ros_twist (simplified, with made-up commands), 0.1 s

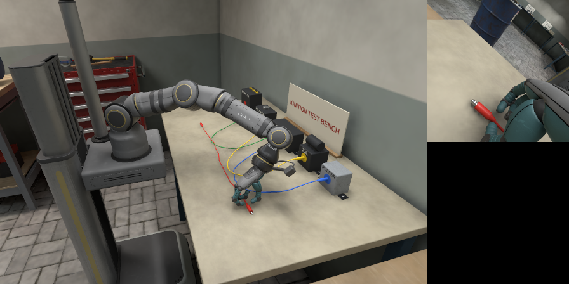R 385 -373 6, 0 -11 -99, -100 -1 0, 10, tips 15 23 91, 15 55 91, 5 36 62. Base. Camera 153 -922 535, 21 85 -47, 97 -26 -3

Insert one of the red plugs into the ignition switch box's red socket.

twist: {linear: {x: 0.000, y: -0.004, z: -0.017}, angular: {x: 0.00, y: 0.00, z: 0.00}}
gripper: {position: 0.010}
thumb: {thumb_x: 0.000, thumb_y: 0.000, thumb_z: 0.000}
index: {index_x: 0.000, index_y: 0.000, index_z: 0.000}
middle: {middle_x: 0.000, middle_y: 0.000, middle_z: 0.000}
cmd_vel: {linear: {x: 0.000, y: 0.000}, angular: {z: 0.00}}
